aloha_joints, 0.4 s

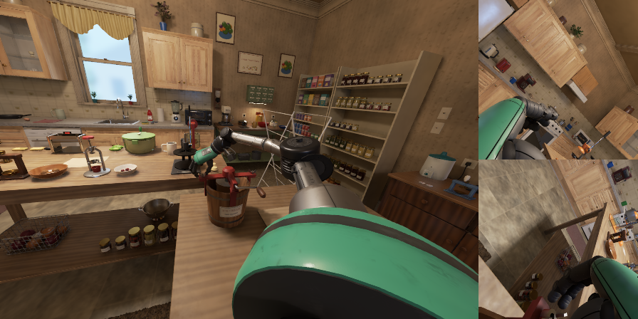R joints -50 108 45 57 139 -59 -91, 542 -580 1058, 31 -22 -92, 60 80 1, 28, tips 15 25 125, 24 67 126, 7 68 126, -10 40 66, -21 39 59. L joints 17 -5 13 135 13 -45 67, 530 255 1245, 83 -54 9, -51 -82 -25, 96, tips 15 12 123, 21 -106 124, 4 -106 125, -13 -107 122, -28 -104 102. Torso joints 283. Base. Head -60 18. Camera 80 -81 1386, 45 -82 -35, -86 -50 7
[0.298, -0.080, 0.225, 2.354, 0.233, -0.784, 1.162, 1.00, 0.015, 0.012, 0.123, 0.021, -0.106, 0.124, 0.004, -0.106, 0.125, -0.013, -0.107, 0.122, -0.028, -0.104, 0.102, -0.880, 1.881, 0.789, 1.002, 2.430, -1.024, -1.591, 0.29, 0.015, 0.025, 0.125, 0.024, 0.067, 0.126, 0.007, 0.068, 0.126, -0.010, 0.040, 0.066, -0.021, 0.039, 0.059, 0.283, 0.000, 0.000, 0.000, -1.048, 0.320]

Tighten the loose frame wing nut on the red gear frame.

[0.298, -0.080, 0.225, 2.353, 0.233, -0.784, 1.162, 1.00, 0.015, 0.012, 0.123, 0.021, -0.106, 0.124, 0.004, -0.106, 0.125, -0.013, -0.107, 0.122, -0.028, -0.104, 0.102, -0.719, 1.845, 0.660, 1.173, 2.163, -0.857, -1.062, 0.03, 0.015, 0.032, 0.124, 0.024, 0.059, 0.125, 0.007, 0.061, 0.125, -0.010, 0.040, 0.065, -0.021, 0.039, 0.059, 0.283, 0.000, 0.000, 0.000, -1.046, 0.320]
